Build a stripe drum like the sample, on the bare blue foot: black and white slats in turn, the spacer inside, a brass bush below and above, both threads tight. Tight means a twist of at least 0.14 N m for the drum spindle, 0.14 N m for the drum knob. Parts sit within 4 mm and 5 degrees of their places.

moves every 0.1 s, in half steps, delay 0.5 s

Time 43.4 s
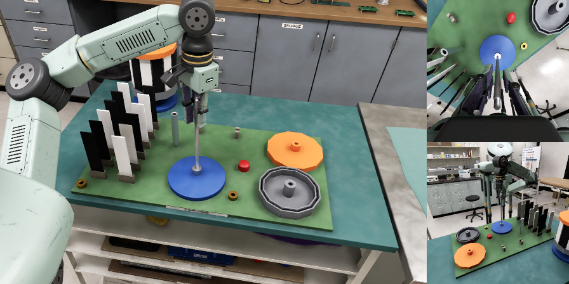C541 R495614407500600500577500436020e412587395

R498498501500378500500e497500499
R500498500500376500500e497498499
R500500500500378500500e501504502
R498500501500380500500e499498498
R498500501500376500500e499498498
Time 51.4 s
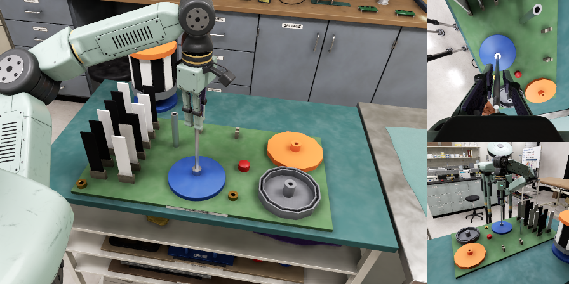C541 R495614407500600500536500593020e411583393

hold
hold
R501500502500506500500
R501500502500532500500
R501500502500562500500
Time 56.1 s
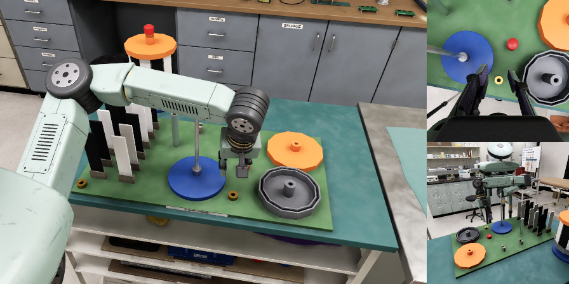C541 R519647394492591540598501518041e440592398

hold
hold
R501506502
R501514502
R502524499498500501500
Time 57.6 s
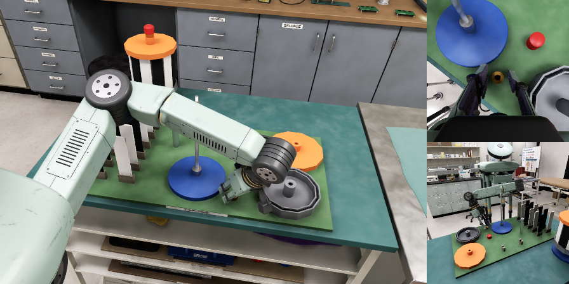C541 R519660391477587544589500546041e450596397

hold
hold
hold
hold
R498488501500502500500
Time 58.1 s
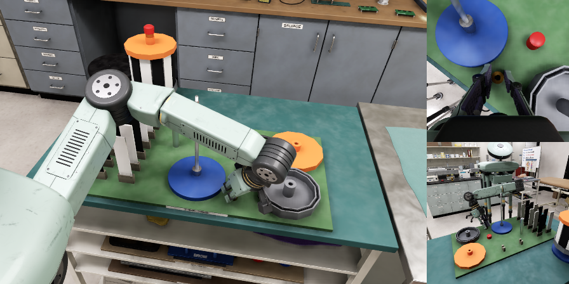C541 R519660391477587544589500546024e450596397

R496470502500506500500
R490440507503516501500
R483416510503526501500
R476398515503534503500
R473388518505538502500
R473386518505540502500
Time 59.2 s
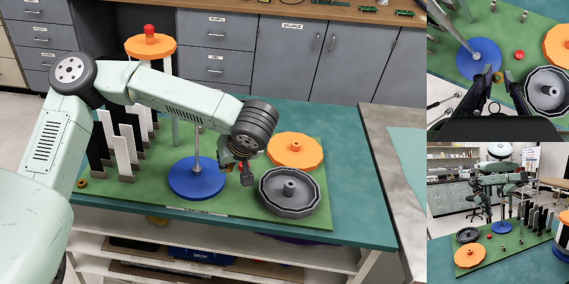C541 R513631395492585552599500515023e433583394

R467404524502536499500
R464424527498532501500
R462454528493524503500
R461476526491516504500
R470496520491508504500
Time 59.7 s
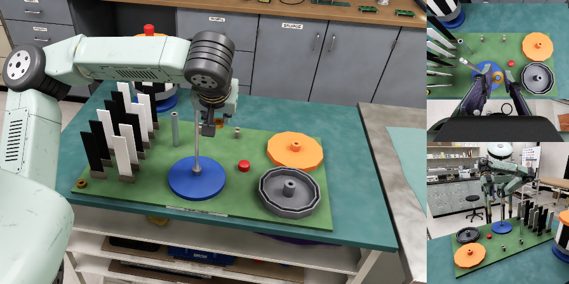C541 R505601399513582555597500477023e416580391

R479506516493502503500
R491506509495500502500
hold
hold
hold
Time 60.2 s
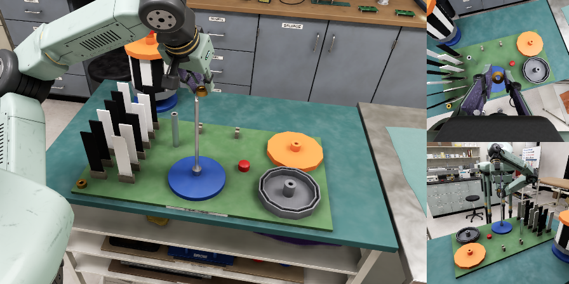C541 R496590405522586547591500458023e406584392

hold
R500502500501500502500
R499504498503500503500
R501506497
R500510500
R501518502
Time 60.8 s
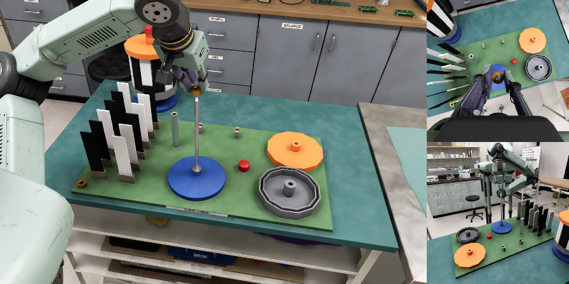C541 R495590407521587545591500458023e406585392

R500524500e498516510
R500522500
R500514500
hold
R500502500
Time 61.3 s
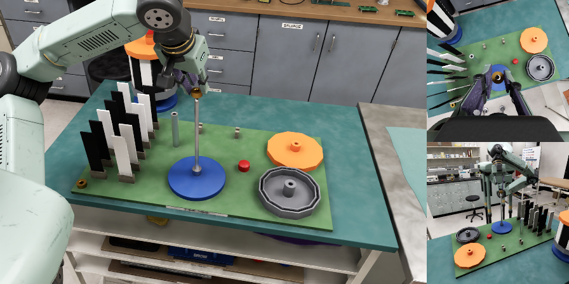C541 R495593406520586546591501458023e405585393

hold
hold
R500510500
R500526500
R500550500
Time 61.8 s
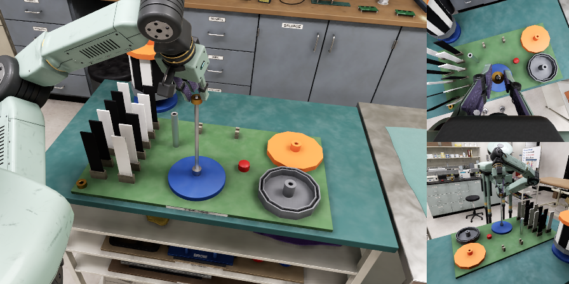C541 R495596406520586546591501458023e405587394

R500568500
R500582500
R499586498
R499586498e487546515
R500588500e486542513
R500586500e478520501
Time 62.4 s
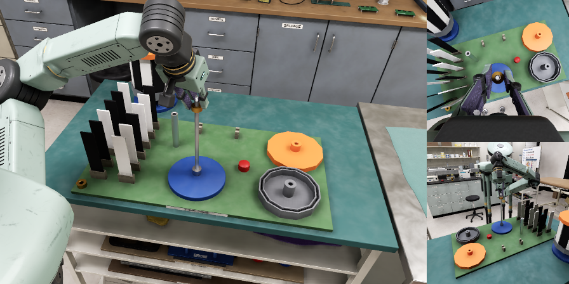C541 R495606406520586546591502458023e403592396

R500584500e476508495
R500582500e482518499
R499582498
R499570498
R500554500
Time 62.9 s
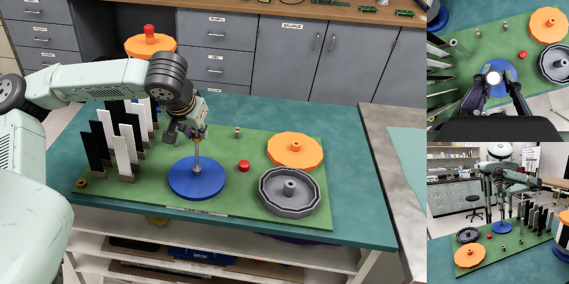C541 R495629406520586546591502458023e398601398

R500534500
R500516500
hold
hold
R500502500
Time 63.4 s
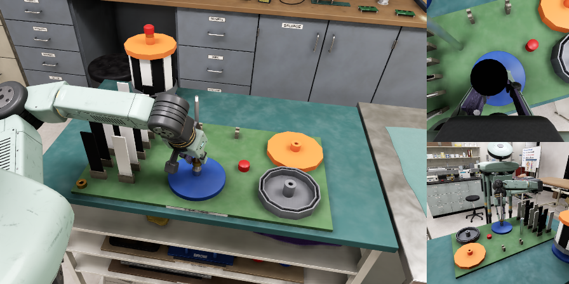C541 R495648406520586546591502458023e395607399

hold
R500502500500500500517
hold
hold
hold
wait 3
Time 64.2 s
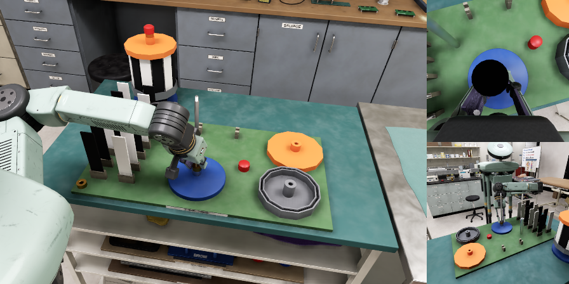C541 R495651406520586546591501458026e395608399

hold
R497494493
R492488482
R492480466498494501500
R499476459495486502500
R523480457491472504500
R551488462488456503506
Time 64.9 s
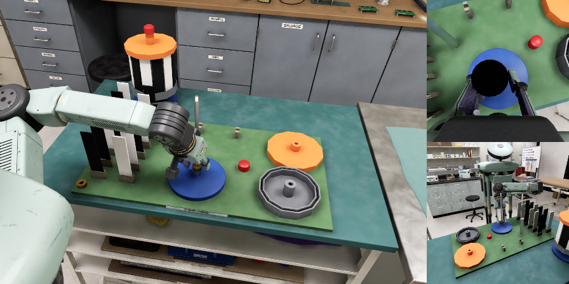C541 R494650406520586546591501458040e395608399

R580500473488444503500e643460511
R600506480491440500500e657472505
R613508487497448499500
R611506494504460500500
R611506499509466500500
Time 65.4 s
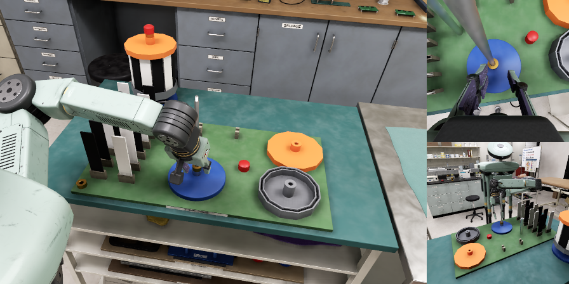C541 R498645396510589544597501476041e408599400

R612508501513470501500
R612508501513472501500
R609508500513472501500
R595506502512476501500
R575506502510482502500
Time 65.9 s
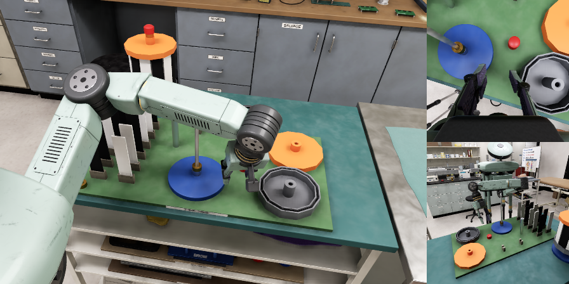C541 R526647393489590543598502521046e447594397

R552504503507488501500
R531504501504494500500
R514504502
hold
hold
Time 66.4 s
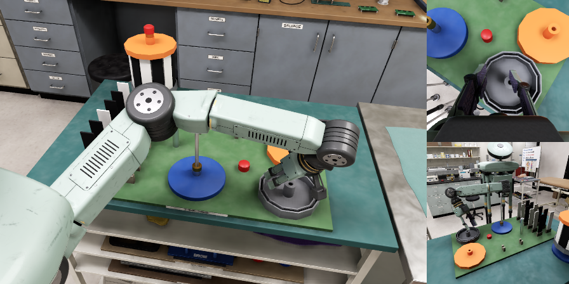C541 R552649393476585547590501544046e478598383

hold
R500508500
R500520500502500499500
R501532502
R501538502
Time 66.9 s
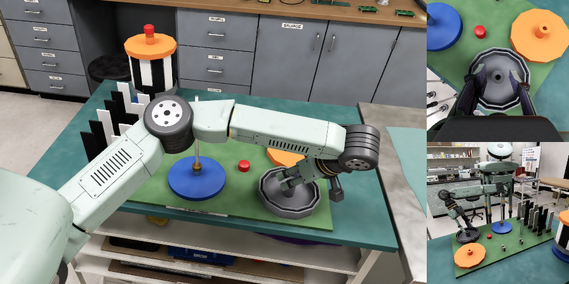C541 R556649393474584548589501546046e483599380

R500534500
R500524500
R500510500499500498500
hold
hold
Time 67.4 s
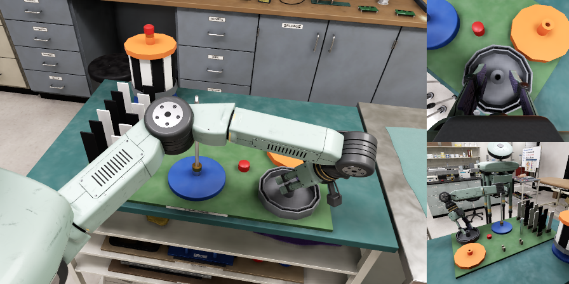C541 R556655393475584549589500546046e483602381

R500500500500500500460
R500500500500500500460
R500500500500500500460
R500500500500500500460
R500500500500500500465
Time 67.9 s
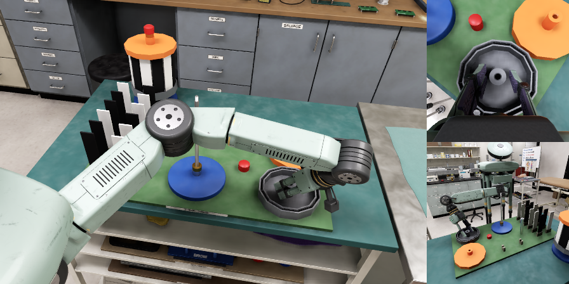C541 R556658393475584548589499546046e483603381

hold
hold
hold
hold
hold
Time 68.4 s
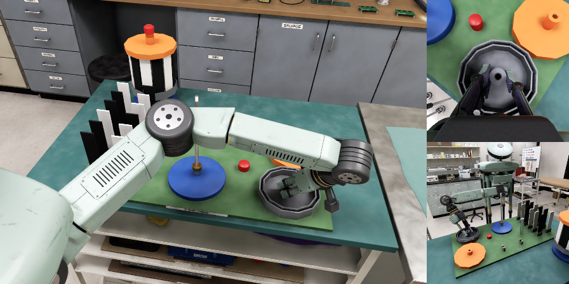C541 R556658393475584548589500546030e483603381

R498486501500502500500
R495470502502508499500
R485438505503522501500
R474412505503536503500
R464392507503550503500e421436524
R460390509503558501500
R455388511503560501500e397452530
R452392510501554502500e405478531
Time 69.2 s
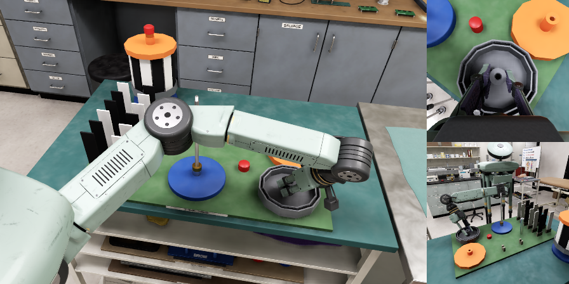C541 R555654394478584550591499542029e480599382

R447394513496550502500e406486529
R441396515490544502500
R435400516485538505500
R433402517482534508500
R428402516481532511500
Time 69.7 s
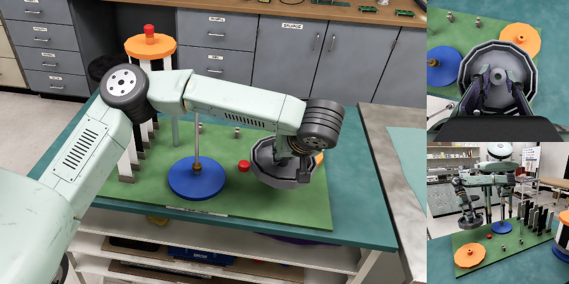C541 R545626396504582557600499495029e455586390

R428406516481532511500
R427418517484532509500
R422432517490532507500
R418462517500532500500
R412488519509532491500
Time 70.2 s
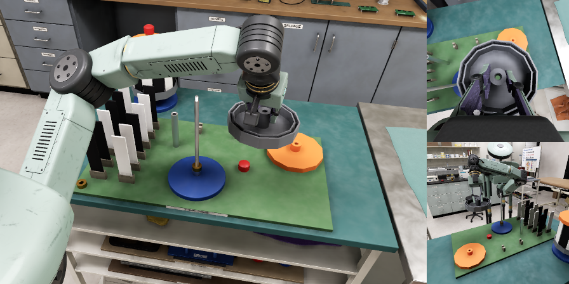C541 R529600400520588543591500458029e435582393

R417514519515528485500
R430524514515522485500
R453522508510514489500e426546506
R471516504506510493500e444524496
R486506502503504497500
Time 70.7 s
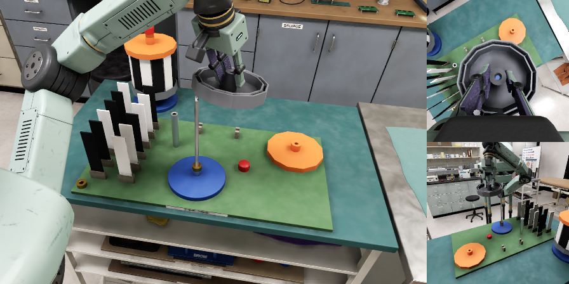C541 R508583403527592530574500433029e418584394

hold
hold
hold
hold
R500500500499502498500
